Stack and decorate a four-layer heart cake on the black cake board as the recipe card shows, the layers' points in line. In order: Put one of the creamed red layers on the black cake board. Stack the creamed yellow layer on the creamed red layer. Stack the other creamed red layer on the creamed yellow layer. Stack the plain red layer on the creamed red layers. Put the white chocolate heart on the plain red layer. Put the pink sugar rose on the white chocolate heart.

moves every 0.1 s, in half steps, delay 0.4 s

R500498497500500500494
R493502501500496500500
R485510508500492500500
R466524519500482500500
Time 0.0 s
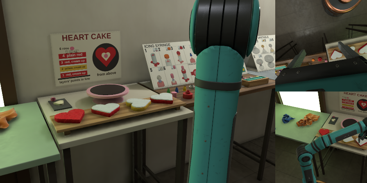C517 R589528498500600500412500452110

R450542534500472500500
R430558548500460500500
R417570557500452500500
R410574561501448502500
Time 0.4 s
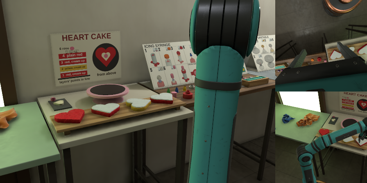C517 R588530499500600500414500450104

R407576561501446502500
R408576562501448502500
R408576562501448502500
R408576562501448502500
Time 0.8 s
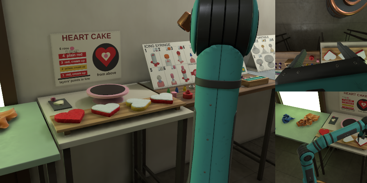C517 R575541509500600499430500429104

R408576562501446502500
R408578562501446502500
R408578562501446502500
R408578562501448502500
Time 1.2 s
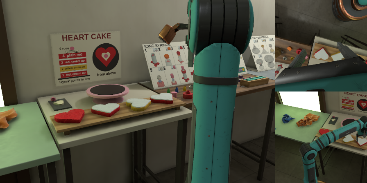C517 R559554519500600500455500411104

R408576562501448502500
R412580561500450500500
R418584556500452500500
R433584545500462500500
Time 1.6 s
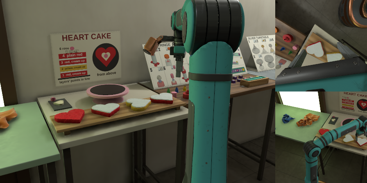C517 R544568530500600500485500401104

R453576531501474502500
R474560515501486502500
R488542505
R494522500
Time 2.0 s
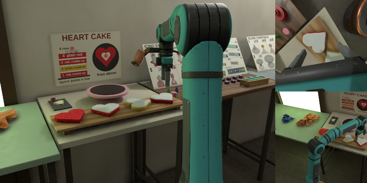C517 R532580540501600500510500400104

hold
hold
R500498497
hold
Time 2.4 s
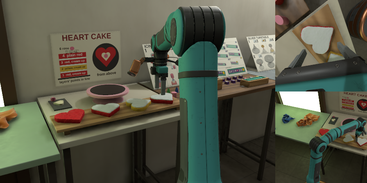C517 R527591543500600500519500402104

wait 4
R499494496
hold
hold
hold
R499500498
R499512496500498500500
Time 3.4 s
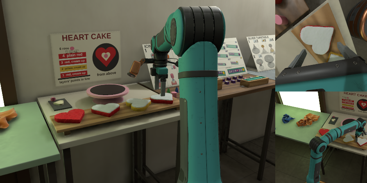C517 R527591543500600500518500402104

R499526496
R499542496
R499550498
R500546497
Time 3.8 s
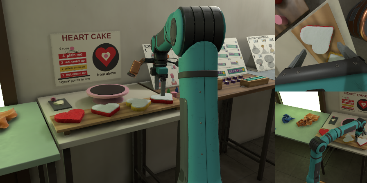C517 R527592543500600500519500402104

R500534497
R500518497
hold
hold
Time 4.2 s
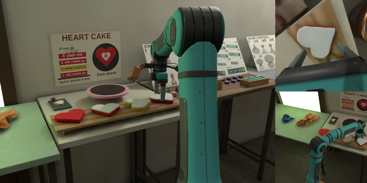C517 R527598542500600500519500402104

hold
hold
R499496498500500500460
R499496498500500500460
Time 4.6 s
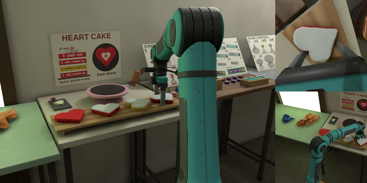C517 R527602542500600500519500402104

R499498498500500500460
R500498497
hold
hold
R499496498500500500470
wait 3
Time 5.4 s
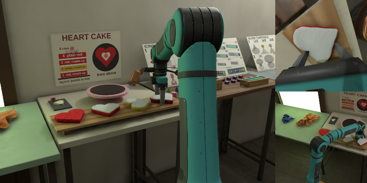C517 R527602542500600500519500402077

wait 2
R499490496
R499480496
R500462497
R500444497
R500428497
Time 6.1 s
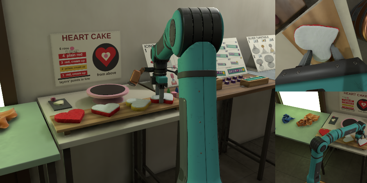C517 R527602543500600500519500402058

R497420500
R489416502
R474416507
R445422516
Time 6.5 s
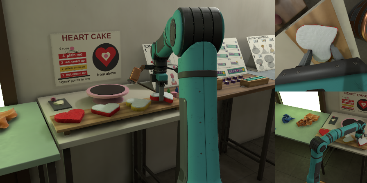C517 R527596542500600500519500402058

R419434526
R391454537
R375472543500498500500
R365486547
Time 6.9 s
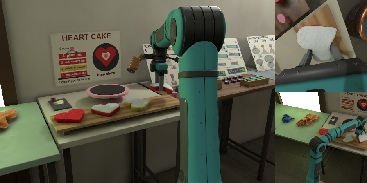C517 R525583543500600500519500402058

R362492546
R361494548
R361496548501498502500
R361496548
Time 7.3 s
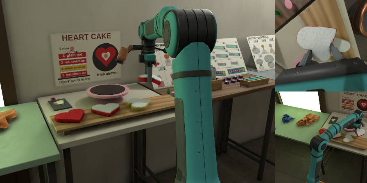C517 R510576549500600500519500402058

R365498547
R373498543500498500500
R389498537500498500500
R415498527
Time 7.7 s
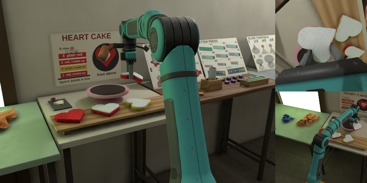C517 R484575558500600499520499402058

R444496518
R471496509
R487496503
hold
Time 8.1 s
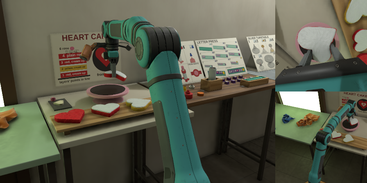C517 R464575566500600499521499402058

hold
hold
hold
hold
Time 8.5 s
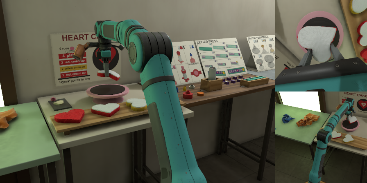C517 R458575568500600499522499402058

R500508500
R500520500
R498540501
R497552500
R486560496
R478562493
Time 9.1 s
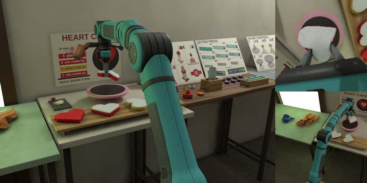C517 R458576568500600500522500402058

R475556493
R479550494
R488536495
R495524497
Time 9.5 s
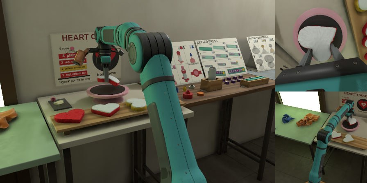C517 R458584568500600499522499402058

hold
R500502497
hold
hold
